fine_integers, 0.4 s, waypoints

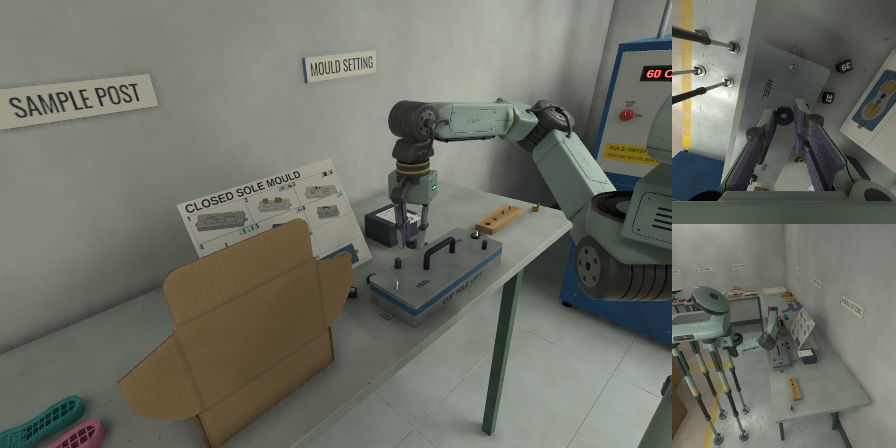R 557 134 159, 0 -1 -100, 94 34 0, 23. Base. Camera 123 647 531, 73 -53 -44, -62 -78 -9
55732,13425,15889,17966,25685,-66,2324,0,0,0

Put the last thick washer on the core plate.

55355,18913,12149,17914,25751,73,1250,7,-10,0
